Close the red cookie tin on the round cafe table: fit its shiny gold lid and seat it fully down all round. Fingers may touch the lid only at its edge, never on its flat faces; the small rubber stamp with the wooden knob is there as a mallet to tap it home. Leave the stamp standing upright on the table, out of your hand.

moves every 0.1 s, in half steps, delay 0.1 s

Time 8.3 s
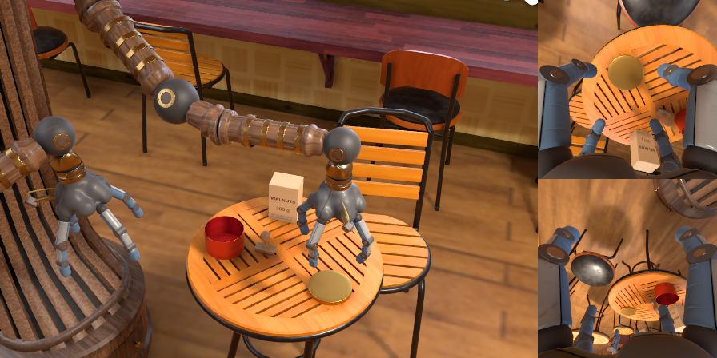C537 R406746519521598497560490579195t500390679i609500679m500609679r391500679e308701464 L540761534500600500439500421138t500579679i579500679m500421679r421500679e445687578

R498538504e500538500 L498536504e510530503
R499534502e501536498 L499536502e510530503
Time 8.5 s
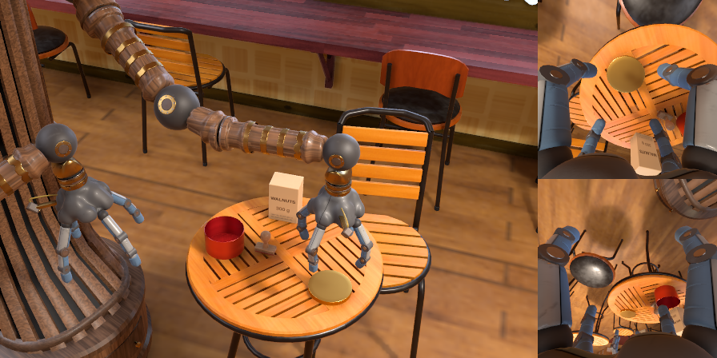C537 R406751519521598497560490579195t500390679i609500679m500609679r391500679e308705464 L540765534500600500439500421138t500579679i579500679m500421679r421500679e445691578

R499536502e503538499 L499536502e510530503
R501538503e503540499 L498536504e508530502
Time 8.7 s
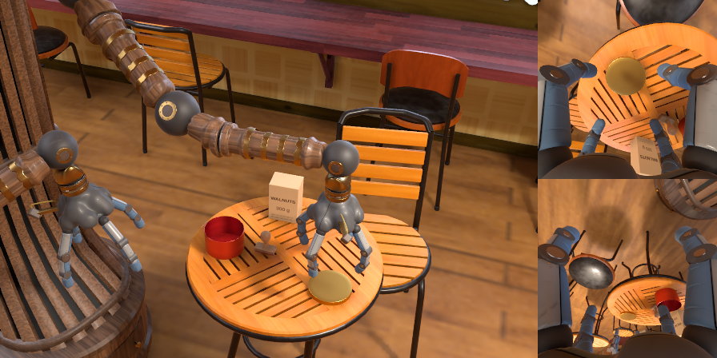C537 R406755519521598497560490579195t500390679i609500679m500609679r391500679e308709464 L540770534500600500439500421138t500579679i579500679m500421679r421500679e445696578

R501538503e502538501 L496536503e508530502
R499532502e501536498 L497532501e508528502
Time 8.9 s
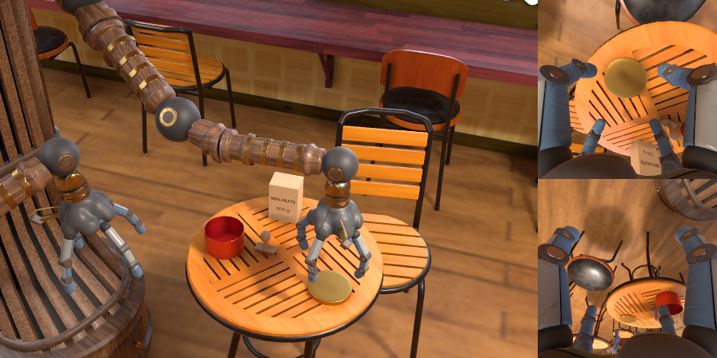C537 R406759519521598497560490579195t500390679i609500679m500609679r391500679e308714464 L540774534500600500439500421138t500579679i579500679m500421679r421500679e445700578

R499534502e501536498 L499534502e510530503
R499538502e500538500 L498538504e510532503
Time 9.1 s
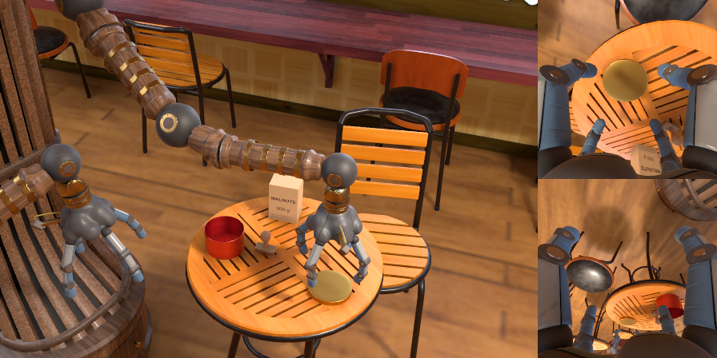C537 R406763519521598497560490579195t500390679i609500679m500609679r391500679e308718464 L540778534500600500439500421138t500579679i579500679m500421679r421500679e445704578

R499536502e500538500 L498536504e508530502
R499534502e500538500 L499534502e508530502
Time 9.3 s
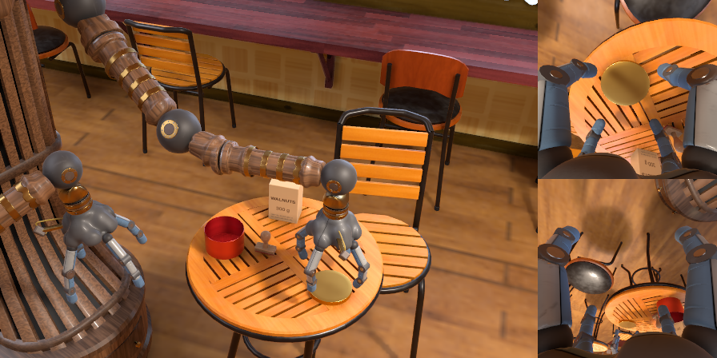C537 R406768519521598497560490579195t500390679i609500679m500609679r391500679e308722464 L540782534500600500439500421138t500579679i579500679m500421679r421500679e445708578

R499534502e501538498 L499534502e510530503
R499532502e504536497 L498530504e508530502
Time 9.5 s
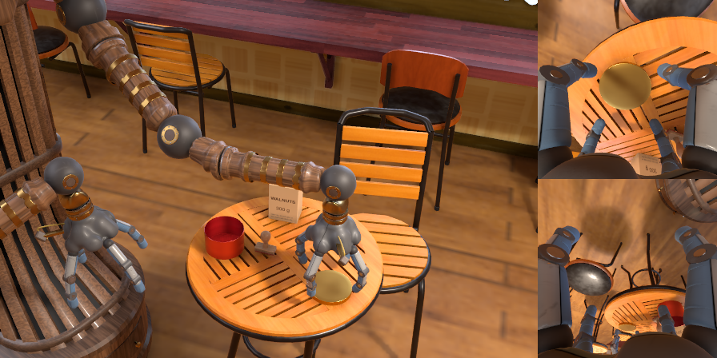C537 R406772519521598497560490579195t500390679i609500679m500609679r391500679e308726464 L540786534500600500439500421138t500579679i579500679m500421679r421500679e445712578

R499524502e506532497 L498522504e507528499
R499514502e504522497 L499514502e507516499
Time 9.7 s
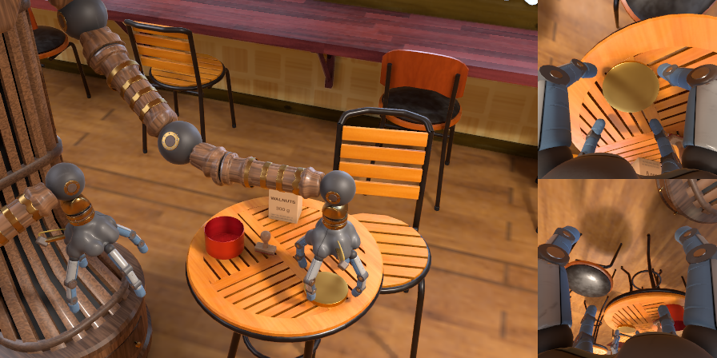C537 R406776519521598497560490579195t500390679i609500679m500609679r391500679e308732464 L540790534500600500439500421138t500579679i579500679m500421679r421500679e445719578

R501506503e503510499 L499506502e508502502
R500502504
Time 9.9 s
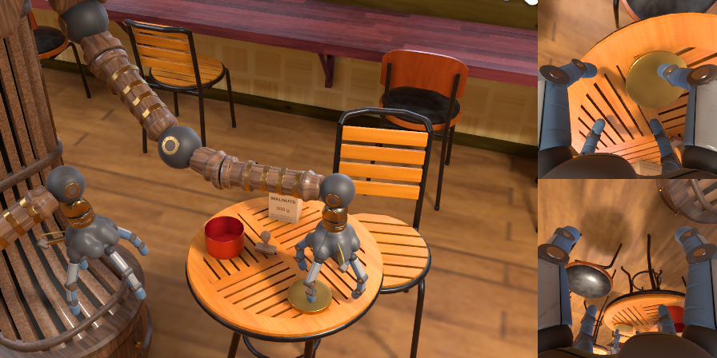C537 R406776519521598497560490579195t500390679i609500679m500609679r391500679e309733464 L540791534500600500439500421138t500579679i579500679m500421679r421500679e444720578

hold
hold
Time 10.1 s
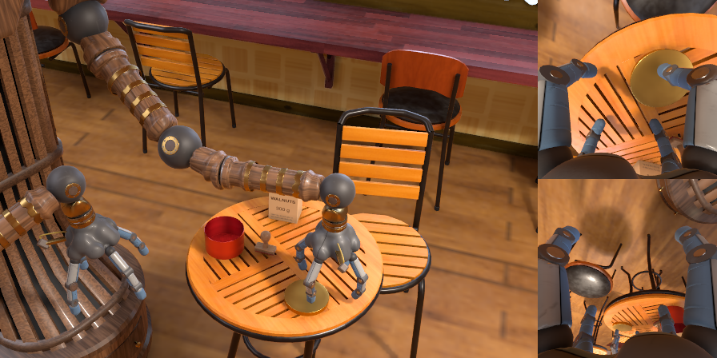C537 R406777519521598497560490579195t500390679i609500679m500609679r391500679e309733464 L540791534500600500439500421138t500579679i579500679m500421679r421500679e445720578

L495500502r501500500
L485500494t500498500i496500500m500504500r504500500
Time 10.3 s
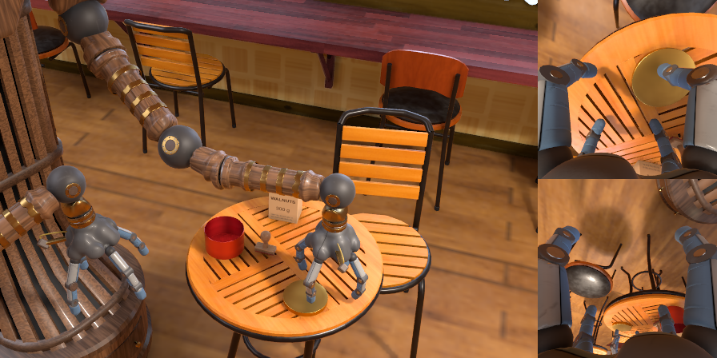C537 R406777519521598497560490579195t500390679i609500679m500609679r391500679e309733464 L540791534500600500439500421138t500579679i579500679m500421679r421500679e445720578

L470500484t500494500i491500500m500509500r510500500
L452498472t500498500i497500500m500503500r503500500
